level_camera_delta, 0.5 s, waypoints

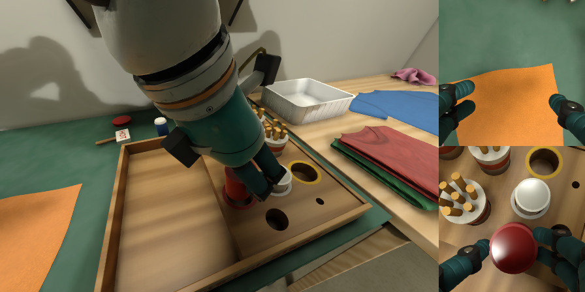R 30 173 152, 31 91 29, 68 1 -73, 41, tips 0 -29 145, 12 29 147, -12 30 147. L -374 119 151, -2 99 17, 100 0 9, 77, tips 0 48 145, 12 -46 146, -12 -46 146. Base. Head -20 40. Camera 272, 0 64 76, 100 0 0

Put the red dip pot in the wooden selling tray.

R503506501500500500485t500507499i500495499m500494499 L500500500500500500501t500500500m500500500 B500500500
